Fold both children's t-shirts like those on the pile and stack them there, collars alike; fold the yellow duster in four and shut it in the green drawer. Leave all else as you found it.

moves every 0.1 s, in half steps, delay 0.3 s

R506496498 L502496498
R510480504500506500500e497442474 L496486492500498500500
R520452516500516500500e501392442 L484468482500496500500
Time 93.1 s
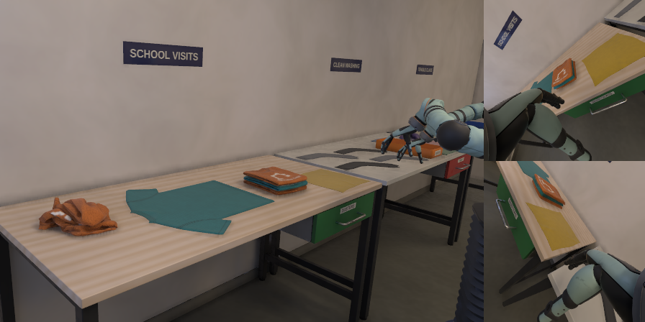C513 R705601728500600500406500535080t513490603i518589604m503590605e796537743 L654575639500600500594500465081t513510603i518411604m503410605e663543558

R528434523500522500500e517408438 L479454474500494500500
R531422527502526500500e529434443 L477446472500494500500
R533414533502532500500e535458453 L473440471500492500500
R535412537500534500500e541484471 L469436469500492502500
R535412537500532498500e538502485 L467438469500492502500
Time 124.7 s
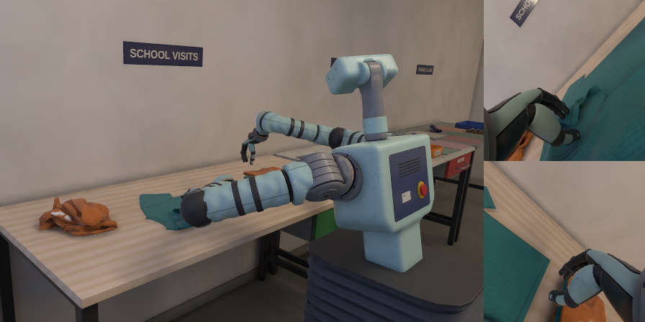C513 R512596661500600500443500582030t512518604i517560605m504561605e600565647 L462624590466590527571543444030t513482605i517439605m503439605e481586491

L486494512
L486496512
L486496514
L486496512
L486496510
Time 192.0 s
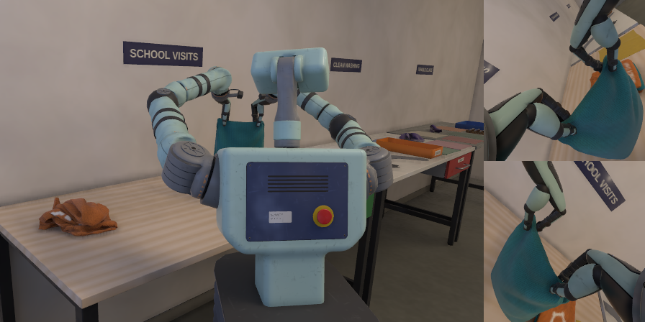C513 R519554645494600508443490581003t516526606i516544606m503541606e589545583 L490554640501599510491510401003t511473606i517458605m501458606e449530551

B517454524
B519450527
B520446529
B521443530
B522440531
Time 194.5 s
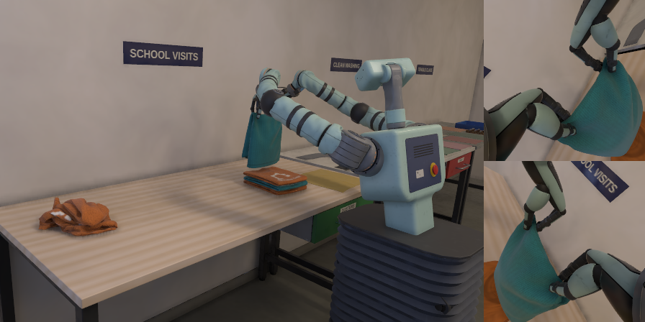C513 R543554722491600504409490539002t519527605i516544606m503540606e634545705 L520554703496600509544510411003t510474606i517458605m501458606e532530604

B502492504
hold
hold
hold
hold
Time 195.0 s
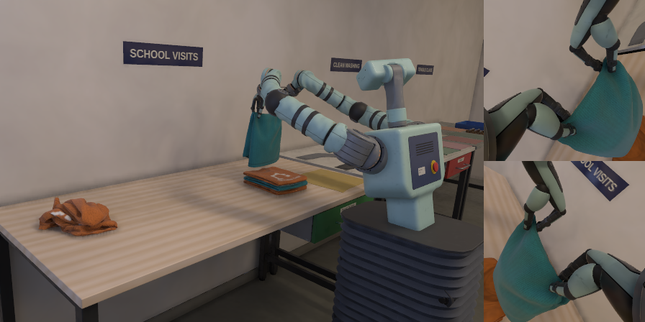C513 R543554726491600503408490537002t519527605i516544606m503540606e635545711 L521554706495600509546510412003t510474606i517458605m501458606e535530608

hold
Lm503509495
hold
hold
Lm501510495
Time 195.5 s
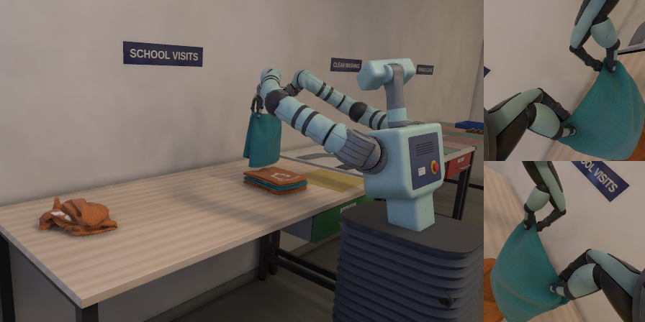C513 R543554726491600504408490537002t519527605i516544606m503540606e635545711 L521554705495600509546510412003t510474606i517458605m502458606e535530608

hold
hold
hold
hold
hold
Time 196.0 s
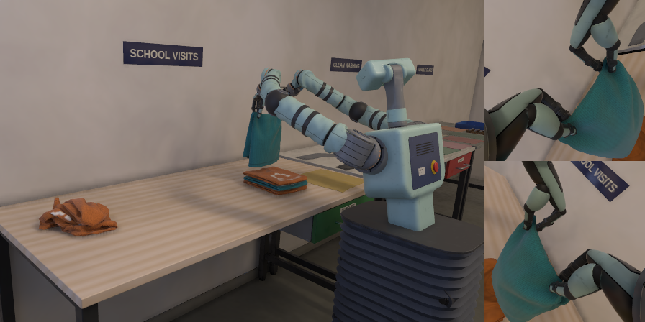C513 R543554725491600504408490537002t519527605i516544606m503540606e635545711 L521554705495599509546510412003t510474606i517458605m504457607e535530608

hold
hold
hold
hold
hold
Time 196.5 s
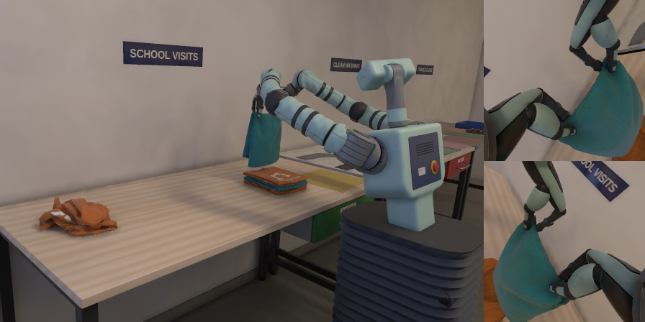C513 R543554725491600504408490537002t519527605i516544606m503540606e635545711 L521554705495599509546510412003t510474606i517458605m504457607e535530608

hold
hold
hold
hold
R498498498 L498498498
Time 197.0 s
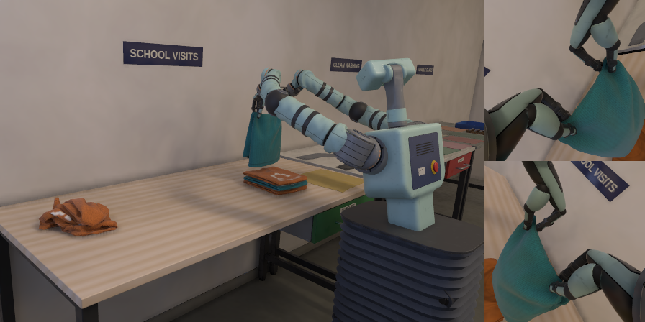C513 R543554725491600504408490537002t519527605i516544606m503540606e635545711 L521554705495599509546510412003t510474606i517458605m504457607e535530608

R480500500500498502500 L480502498502498502500
R458504501502496502500 L460506497502496502500
R448508501502494502500 L452508497502494502500
R452510501502496502500 L454508495502494502500
R478514494502498504500 L480512492502496502500
R506518486 L506518486504498502500
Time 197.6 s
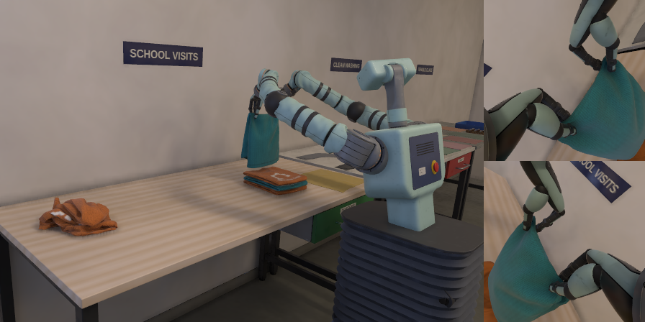C513 R538555726490599503407489536002t519527605i516544606m503540606e630545707 L516555705495599510548511413003t510474606i517458605m504457607e534531608

R520520484502500504500 L518520484
R520520484 L518520484502500502500
R516522486502500502500 L514520484
R516524484 L514522482502500500500
R520522480500500504500 L518522480504500500500
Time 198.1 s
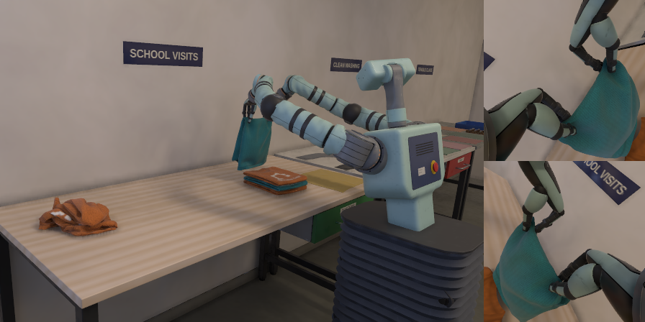C513 R533560724487599505407486534002t519527605i516544606m503540605e629549707 L512561703493599512550514415003t510474606i517458605m504457607e530534603

R524520476500500506500 L522520476504500502500
R527522475502498504500 L525520474504500502500
R527522475502498504500 L525520474504502502500
R524522476500500504500 L525522474504500502500
R524522476500500504500 L523522474504500502500
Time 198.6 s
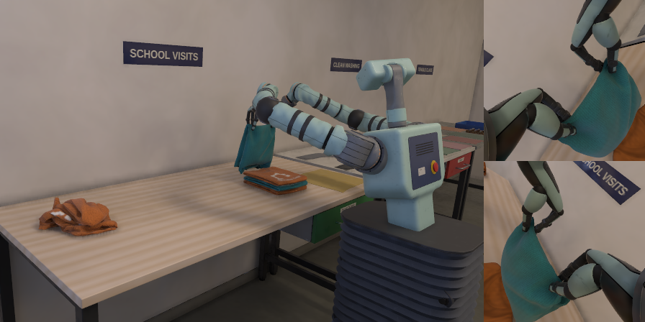C513 R537567719483598506407482533002t519527605i516544606m503540605e636556713 L516567698491598515550518415003t510474606i517458605m504457607e526536596

R524522476502500504500 L522522476e494502486
R524522476502500504500 L524522476502500502500
R524520476500500504500 L525520474504500502500
R524522476500500504500 L525520474504500502500
R524524476502500504500 L523524474504500502500
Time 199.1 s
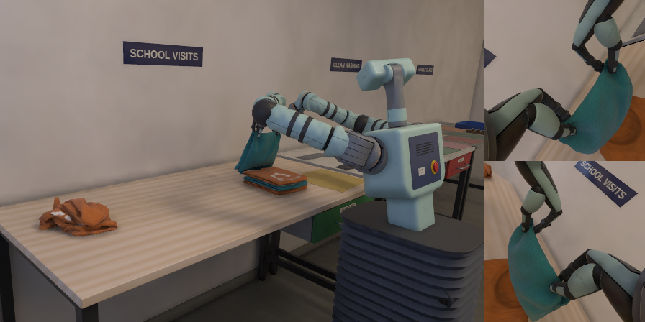C513 R543574713479597508408477533002t519527605i516544606m503540605e644562718 L522574692489597519549522416003t510474606i517458605m504457607e524536589

R525526474502498506500 L522526476506500502500
R524526476502500506500 L524526476506500504500
R524526476502500504500 L525526474504500504500
R524526476502500504500 L525524474506500502500
R524526476502500506500 L523526474506500502500
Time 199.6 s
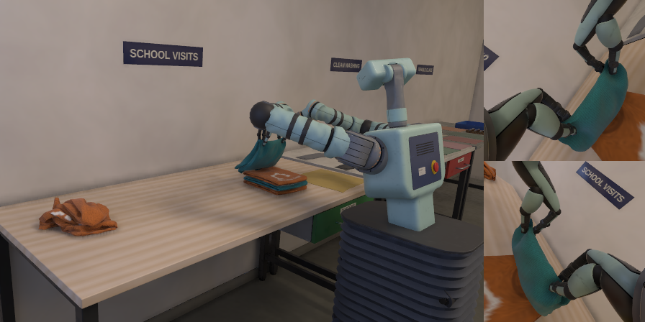C513 R550582706473596510410472532002t519528605i516544606m503540605e650568720 L529582685486596524549528417003t510474606i517458605m504457607e521540584

R524526476502500506500 L522526476504500504500
R524526476502500506500 L524526476504500504500
R524526476502498506500 L524526476506500502500
R524526476502498506500 L524526476506500502500
R522526476502500506500 L522526476506500504500
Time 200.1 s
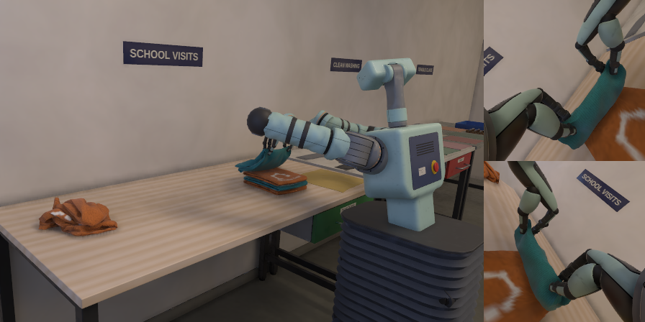C513 R556590700468594512412466532002t519528605i516544606m503540605e656575721 L535590679482594529547534419003t510473606i517458605m504457607e519544581

R520524478502500506500e514522498 L520524476506500504500
R520524478502500506500 L520524478504500502500e498514500
R520524478502500504500 L520524478504500502500
R520522478502500506500 L520524478506500504500
R520524478502500506500 L520524478506500504500
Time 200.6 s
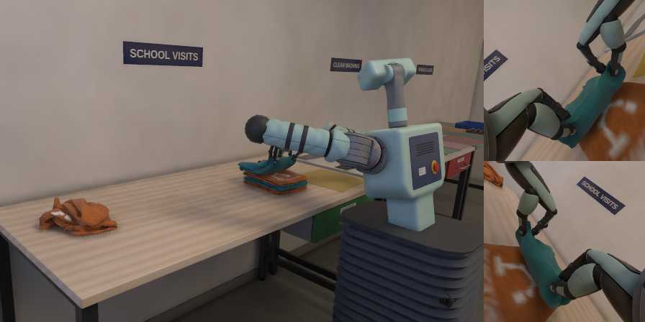C513 R561597695463592513413460531002t519528605i516544606m503540605e660581721 L540597674480592534546540421003t510473606i517458605m504457607e518550579

R520524480502500506500 L520524478504500502500
R520524480502500506500 L520524478504500502500
R520522480502500504500 L518522480504500502500
R518520480502500502500 L518520480504500502500
R518520478502500502500 L518520480
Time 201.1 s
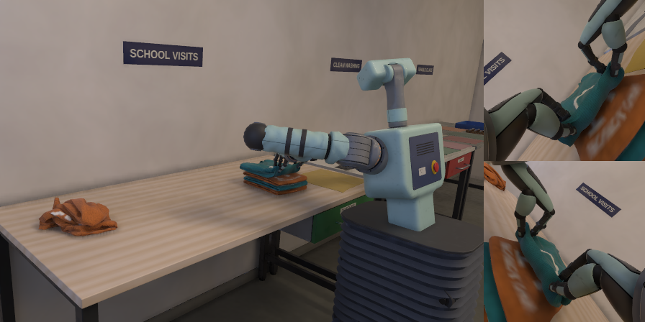C513 R566604689457589515416455530002t519528605i516544606m503540605e664589719 L545604668477589539545545423003t510473606i517458605m504457607e518556579

R518518480 L516518482
R510510488 L512510488
R504502496 L506504494500500500500
Lt504474490
hold
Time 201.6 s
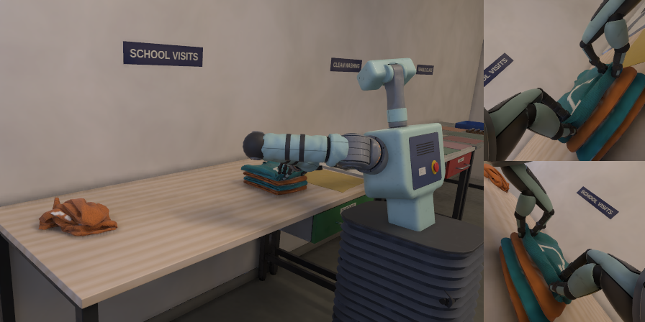C513 R571611684455588517417452529002t519528605i516544606m503540606e668597716 L550610663476588541545548424004t511474606i517458605m504457607e517563578

hold
Rt496515494i501491496m501500498 L502500496t503482494i500507497m500502497
R502498498498500498500t494499498i502507500m500513500 L502500496496500498500t502498498i501491501m499488500
R502496498498500496500t494488499i502517500m500523501 L502498498494500498500t501510499i501481500m499483499
R502494498498500496500t494486500i501519500m500519500e494486506 L502496498t501513499i500481499m500481499
R502492498498500496500t496486500i501517498m501514499 L502494498496502498500t500514499i500483497
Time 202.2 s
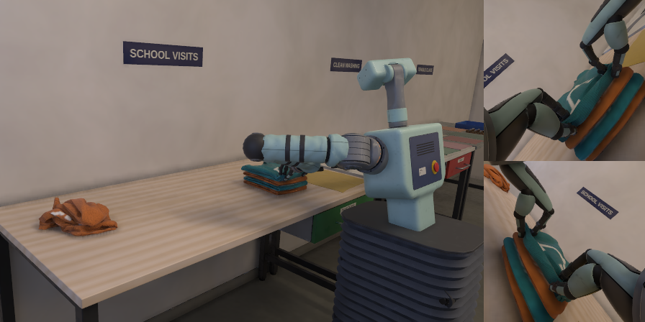C513 R571611684455588516417452529003t519528605i516546606m503542605e668597716 L550611663476588542545548424005t512473606i517456606m504456606e517564578

R502492498t499494500i500507499m501505499 L504492498t500506500i500493499m500494500
R502492498498500496500t500499500i500500499m500501500 L504492498498500498500i500499500m500499500e502486506
R504492498 L504492498496500498500t500499500
R504494498498500498500
R502494498498500496500 L504494498496500500500
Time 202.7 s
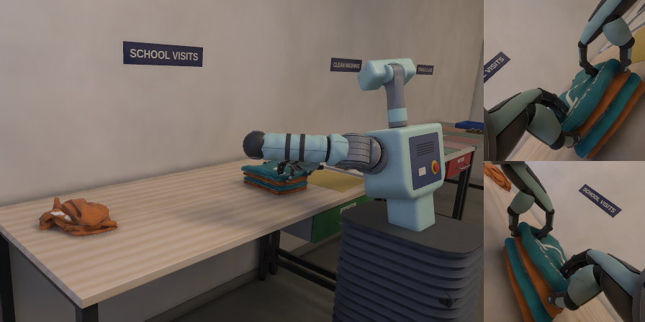C513 R572610683459590515415456530038t512514604i518565605m504564605e666594717 L551610662478590538545544422038t513486604i518435605m503436606e517561579

R502494498 L504494496496500498500
R502492496500500496500 L502492498496500498500
R502484496498500494500 L502484498494500498500
R504474496496500492500 L504474498492500496500
R504470496496500490500 L504470496492500494500
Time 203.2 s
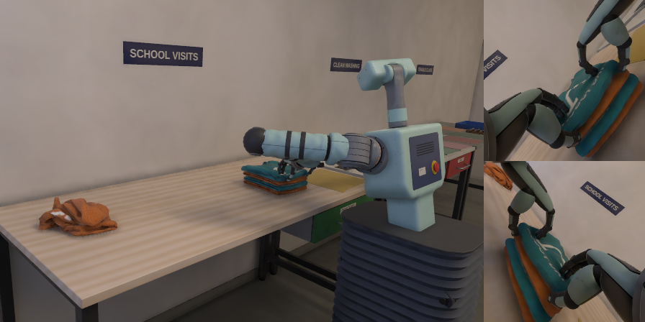C513 R572609683462591514414459531036t513515605i518564605m503564605e665593718 L551609662480592535546540421036t513485604i518436605m503436605e517558579

R504468496496500490500 L504468496492500494500
R502468496496500490500 L504470496490500496500
R504466500496500490500t500497500i500503500m500503500 L502466496490500496500t500503500i500497500m500497500
R516452516494506488500t500493500i500507500m500507500 L486450486488498492500t500507500i500493500m500493500
R525434533492512484500 L470434475484496490500
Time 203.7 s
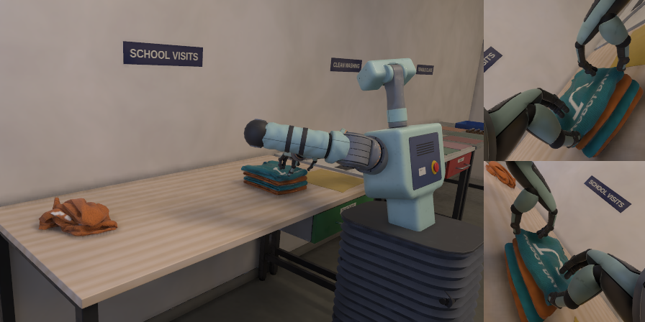C513 R573602682470595510411468532036t513515605i518564605m503564605e660586720 L552602661484595527547532418036t513485604i518436605m503436605e518551578

R529428539492514482500 L463428469484496490500
R531426541492514482500 L461426469484496490500
R531426541492516482500 L461426471484494490500
R529428541492516482500 L463428471482494492500
R529428543492514484500 L461428471482496492500
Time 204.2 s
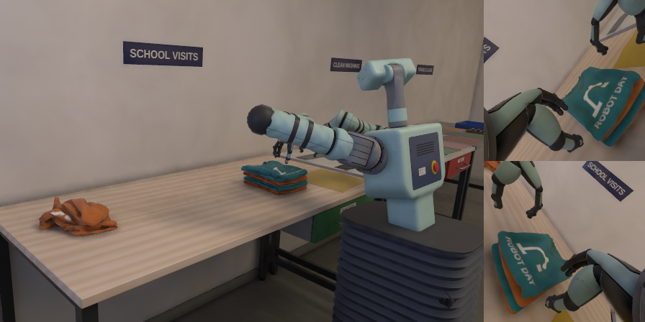C513 R580585691485599506411484543049t512508605i518570605m503570605e663567724 L544586654492599514552516416049t513491604i518430605m503430605e520537565

R529432539492514484500 L465432473484496490500
R520456522494508490500 L480458484
L494486494
hold
L502498500
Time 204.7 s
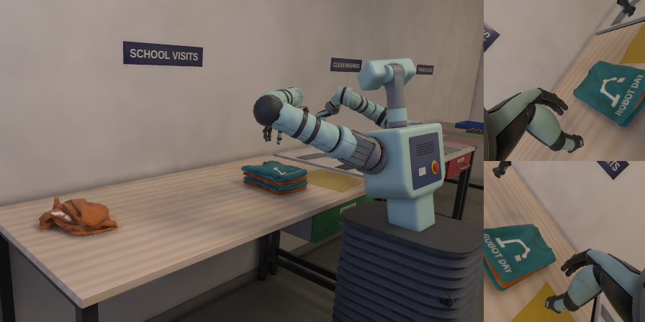C513 R587569701499600500416500554050t512508605i518571605m503570605e668550724 L535569647500600500556500417050t513492604i518429605m503429605e524531556

hold
hold
L502498496
R500498498
hold
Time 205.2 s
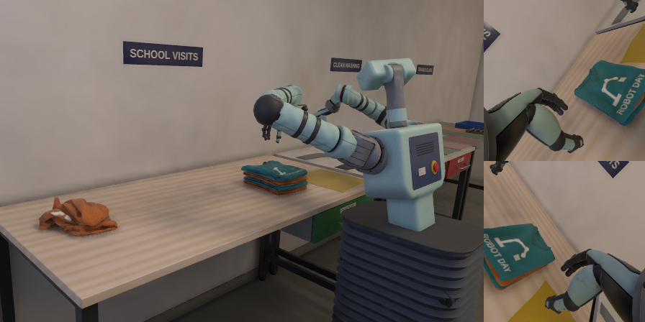C513 R587569701500600500416500554050t512508605i518571605m503570605e668550724 L535569647500600500556500417050t513492604i518429605m503429605e524531556

hold
hold
hold
B500503500
B500508500
B500514500
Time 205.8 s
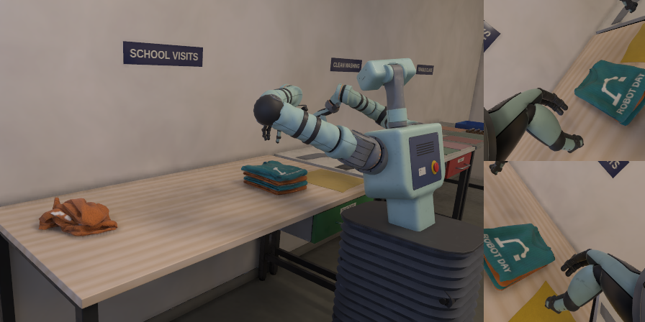C513 R587569701500600500416500554050t512508605i518571605m503570605e668550724 L534569647500600500556500417050t513492604i518429605m503429605e524531556

L496498494 B501521501
B501527501
B500532501
B500537501
L502496496500500500500 B501541501
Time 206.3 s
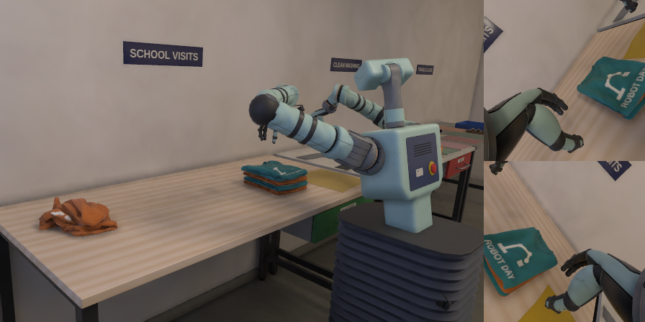C513 R580569695499600499416500554050t512508605i518571605m503570605e660550718 L528569641500600500556500417050t513492604i518429605m503429605e517531550

B501546502
B501551502
B501555501
B501559502
B501563502
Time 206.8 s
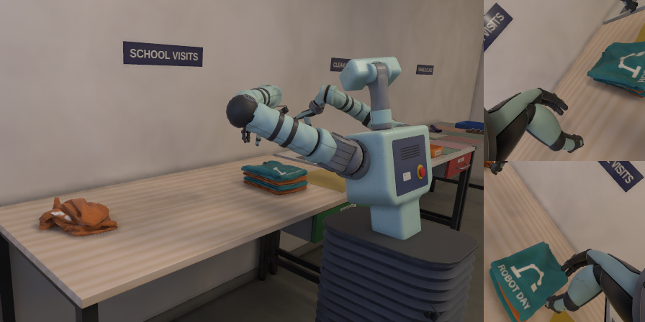C513 R562569678499600499415500553050t512508605i518571605m503570605e642550701 L510569624500600500556500417050t513492604i518429605m503429605e500531533

B501565502
B501567502
B501569502
B501571502
B501571502
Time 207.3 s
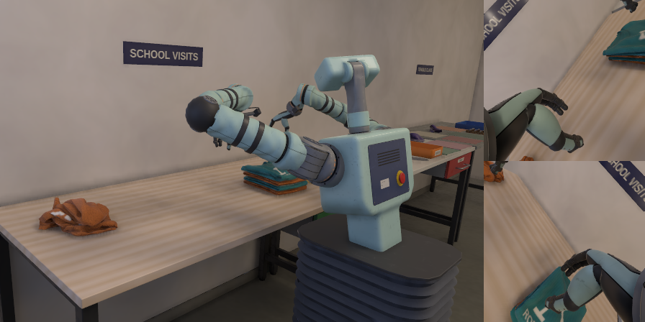C513 R535569653499600499415500553050t512508605i518571605m503570605e616550677 L483569598500600500557500418050t513492604i518429605m503429605e474531507

B501571502
B501571502
B501571502
B501570502
B502567502
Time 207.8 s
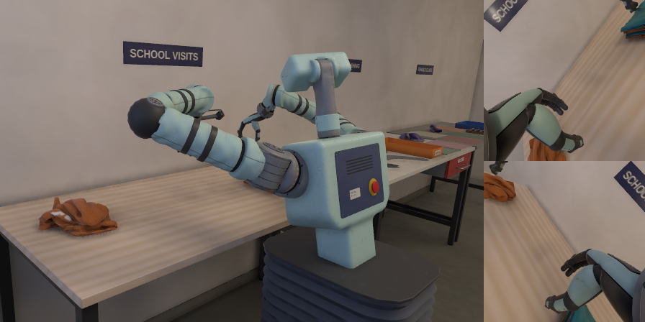C513 R508569627500600500415500552050t512508605i518571605m503570605e592550655 L457569572500600500558500418050t513492604i518429605m503429605e451531485

B502565502
B501563502
B500560502
B501556502
B501552502
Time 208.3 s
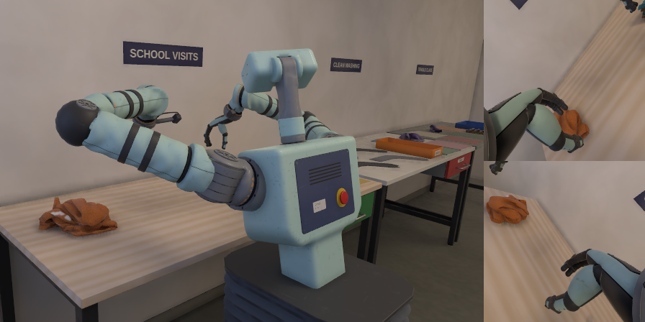C513 R477569598500600500414500551050t512508605i518571605m503570605e558550624 L426569543500600500558500419050t513492604i518429605m503429605e419531452

R504498502500502500500 B501548501
B501544501
R506498502500500500500 B500539501
B500533501
B501528501
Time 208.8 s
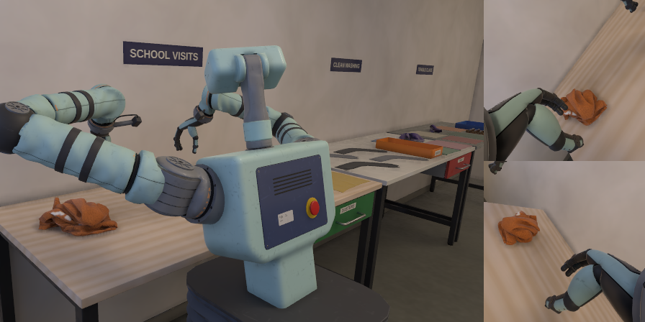C513 R458569579500600500414500552050t512508605i518571605m503570605e540550607 L408569523500600500559500419050t513492604i518429605m503429605e402531434

B501522501
B500516501
B500511500
hold
hold
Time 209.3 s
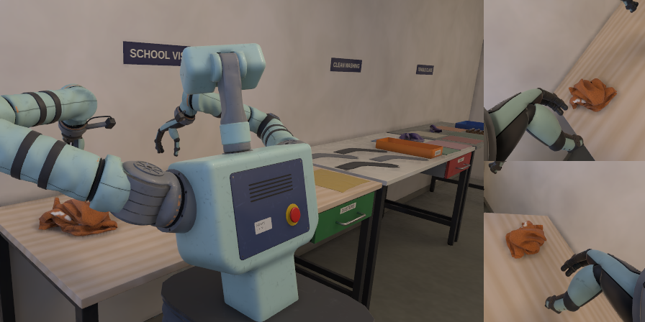C513 R446569567500600500414500551050t512508605i518571605m503570605e527549595 L396569511500600500559500419050t513492604i518429605m503429605e390531421

hold
hold
hold
hold
R482518494500502500500t500497500i500503500m500503500 L475510526502504500500t500494500i500505500m500505500
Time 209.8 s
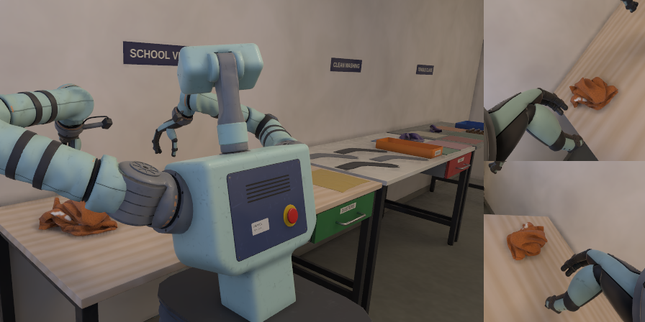C513 R445569566500600500414500551050t512508605i518571605m503570605e525549592 L395569510500600500559500419050t513492604i518429605m503429605e388531419

R464538489500504500500 L451522553504506502500
R456546491500506500500 L441528563504506502500t500494500i500505500m500505500
R454544489500506500500 L439528563504506502500t500498500i500501500m500501500
R458542485502504502500 L441526561504506504500t500492499i500505499m500503499
R460542485502504502500 L445526559506508504500t500499500i500501500m500501500
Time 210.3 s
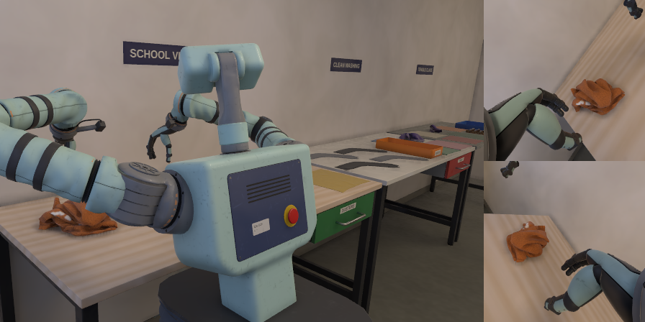C513 R438576565500600500416501554055t512506605i518573605m503573605e518553592 L386573520500600501556501417040t513487604i518434605m503434606e385535426

R460542487500506502500 L445526561506508504500t500493499i500506499m500504499
R458544489500506502500 L441528561504506504500t500503500i500500501m500501500
R456544489500504502500 L441528561504506504500
R458544489500504500500e458542479 L443526563506506504500t500504501
R460542489500506500500 L443526563506506504500i500499500e507534570
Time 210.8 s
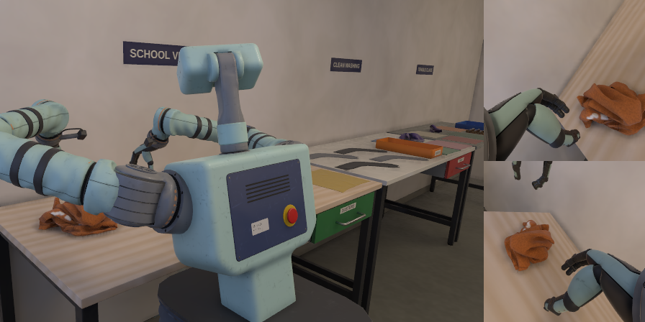C513 R426589562500600500418500558055t512505605i518573605m503573605e507561588 L369582537498600504550504414031t513481604i518439605m504437605e383543441

R458542487502506502500 L443526561506508504500e512534574
R458542487502504502500 L443524561506508504500
R462540489500504502500 L447524557506506504500
R478524494 L469516535
L492504510502500504500
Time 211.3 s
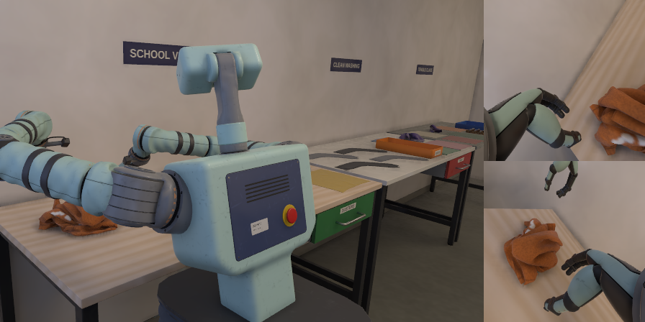C513 R414601559501600500421500561055t512505605i518573605m503573605e498568583 L354589553498600507544507411036t513485605i518437605m504437605e384550455

hold
hold
hold
hold
R500498502
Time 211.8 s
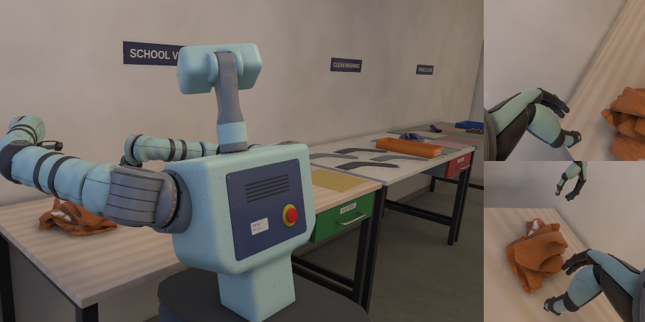C513 R410605558500600500422500563055t512505605i518573605m503573605e494572579 L348592559496599509542510410036t513485605i518436605m504437605e387555466

hold
R502496500 L504496498
hold
hold
R500504498500502500500t500503500i500496500m500497500 L510504502500486500500t500496500i500503500m500502500
R498510498500504500500i500497500m500499500 L516512508500470502500t500497500i500502500m500501500
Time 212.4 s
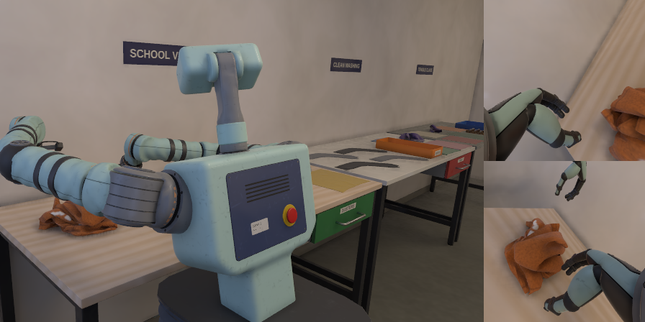C513 R410606558500600500422500563055t512505605i518573605m503573605e494572579 L348592560496599509542510410036t513485605i518436605m504437605e387555466

R500510496500504500500t501509500i500493501m500497500 L518512510502466502500t500491499i500506499m500502500
R500512496500504500500t500503500i500498500m500497500 L518512510502466502500t500497500i500503500m500503500
R498512496500506500500t500506500i500495500 L518512510502466502500t500493499i500505499m500502500
R498512496t500499500i500501500 L518514510502466502500t500501500i500500501
R498512496500504500500i500501500 L518514510500466502500m500501500
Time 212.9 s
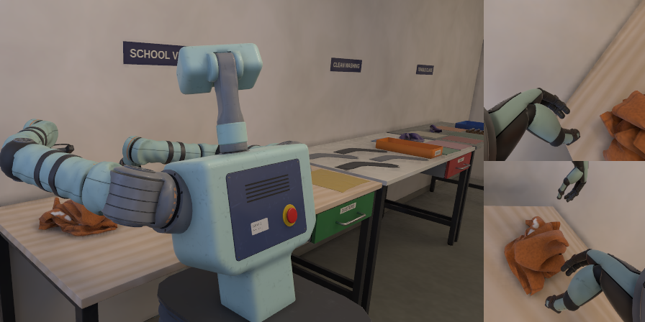C513 R409609558500600500424500565045t513511605i518568605m503570605e492574578 L350596562493599509563511423026t513479604i518441605m504439605e388554468

R498512496500504502500 L518512510500466502500i500499500e523498538
R498510498500504502500 L518512508502466502500e523500540
R498510498500504500500t500499500 L518510510502466504500e527508543
R498512496502504500500 L516512510502466504500e533512547
R498514496502504500500 L516514508500468502500
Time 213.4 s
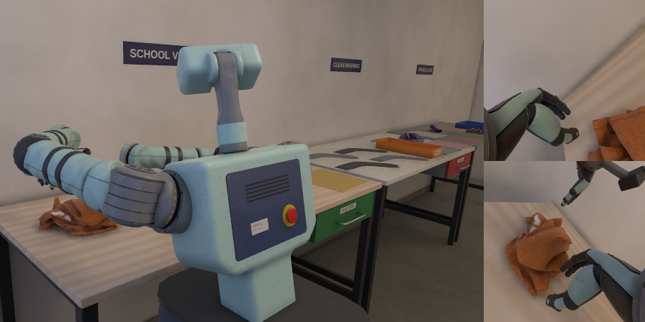C513 R408613557500600500427500568045t513511605i518568605m503569605e491576577 L354600565489599507584513448026t513480604i518442605m504441605e393553476

R500520496500504500500 L512520504500480500500
R500528498 L508526500
R500532498 L504528498
R500534496 L504528498
R500534496 L506526500
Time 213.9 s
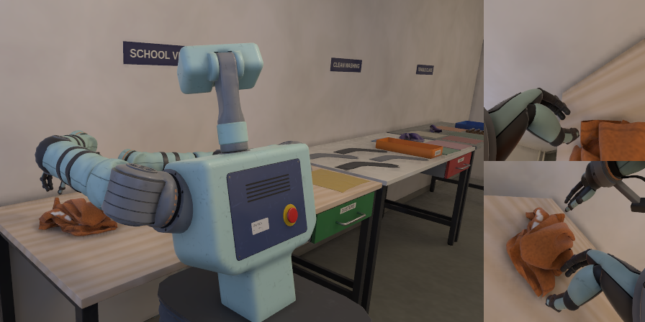C513 R407618557500600500429500571046t513510605i518568605m503569605e490578575 L357605567486599505594515468026t513480604i518442605m504441605e399555484

R502530498 L506524500
R502516500 L504514498
L504502496
hold
hold
